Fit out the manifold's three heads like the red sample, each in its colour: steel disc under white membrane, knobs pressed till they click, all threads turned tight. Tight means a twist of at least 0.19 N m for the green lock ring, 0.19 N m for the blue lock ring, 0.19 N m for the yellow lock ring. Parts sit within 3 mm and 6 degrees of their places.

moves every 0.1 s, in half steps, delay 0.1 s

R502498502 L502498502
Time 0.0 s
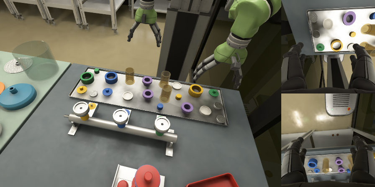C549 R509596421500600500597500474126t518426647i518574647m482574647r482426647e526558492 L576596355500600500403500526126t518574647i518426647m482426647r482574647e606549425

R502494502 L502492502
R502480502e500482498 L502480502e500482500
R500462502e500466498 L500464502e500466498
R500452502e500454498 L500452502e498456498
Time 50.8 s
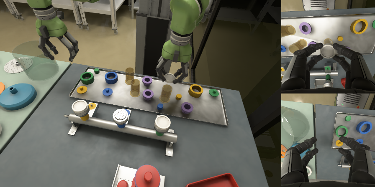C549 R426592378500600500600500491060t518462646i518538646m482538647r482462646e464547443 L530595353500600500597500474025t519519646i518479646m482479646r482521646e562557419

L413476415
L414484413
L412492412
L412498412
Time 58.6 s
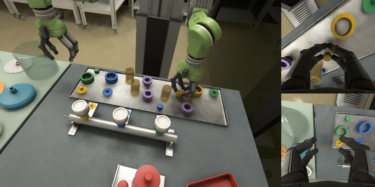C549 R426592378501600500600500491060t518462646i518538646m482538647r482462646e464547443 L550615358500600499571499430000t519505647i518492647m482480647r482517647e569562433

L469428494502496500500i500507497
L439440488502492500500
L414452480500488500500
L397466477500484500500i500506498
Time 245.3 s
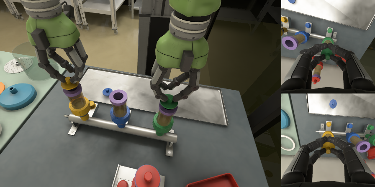C549 R458566324500600500600500490000t519492646i518505646m482513646r482487646e474524397 L521566311501600499600499500000t519505646i518492646m482486646r482512647e553518380

hold
R504506503 L504508501i500503499
R504514503 L504516501
R504518503 L504518503
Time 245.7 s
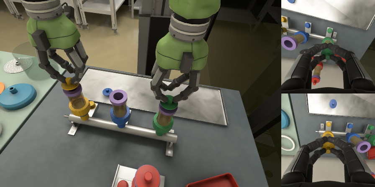C549 R458568324500600500600500490000t519492646i518505646m482513646r482487646e474524397 L521568311501600499600499500000t519505646i518492646m482486646r482512647e553518380

R502514502 L502514502
R502508502
hold
hold
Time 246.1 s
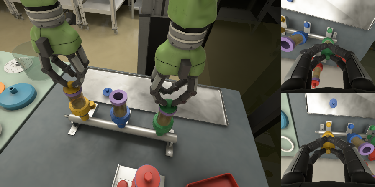C549 R458570324500600500600500490000t519492646i518505646m482513646r482487646e474526398 L521570310501600499600499500000t519505646i518492646m482486646r482512647e553520380

Ri500497499
Rt500497499i500503499m500498499r500502499
Rt500488500i500514500m500506500r500494500
Rt500482501i500521501m500511501r500489501
Rm500512500r500488500
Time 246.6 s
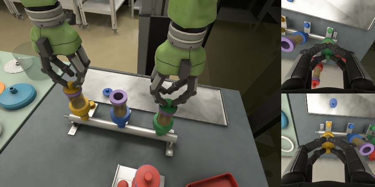C549 R458570324500600500600500490017t519482646i518515646m482517646r482483646e474526398 L521570310501600499600499500000t519505646i518492646m482486646r482512647e553520380

R503494505m500508500r500492500
R503482505i500504500
R504472503
R503464505t500501499
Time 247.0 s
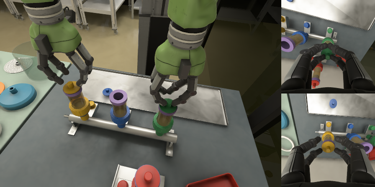C549 R458568324500600500600500490036t519474647i518526647m482525646r482475646e474526398 L521570310501600499600499500000t519505646i518492646m482486646r482512647e553520380

R504466511
R508490528t500501500i500499500
R515518546
R525548568
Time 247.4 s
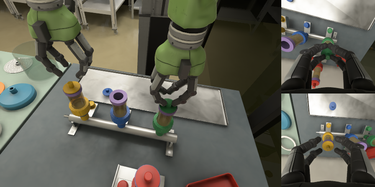C549 R459566329500600499599500490035t519475647i518525647m482525646r482475646e475525402 L521570310501600499600499500000t519505646i518492646m482486646r482512647e553520380

R528568583
R530586590
R530592590
R530596590 L504500503
